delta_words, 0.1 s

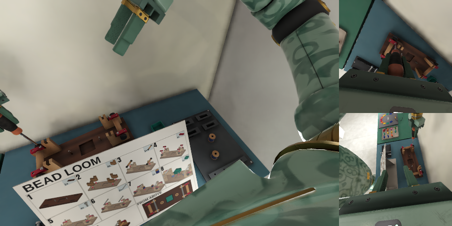R -105 138 296, -61 70 -36, -51 0 86, 44. L -497 372 264, -1 100 1, 65 0 76, 29. Base. Head -31 50. Camera 606, 0 77 64, 100 0 0

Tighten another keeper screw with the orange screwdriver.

R right 0 L up 1 near 1 ccw 28 tipright 1 close 10 B500500500 E500500
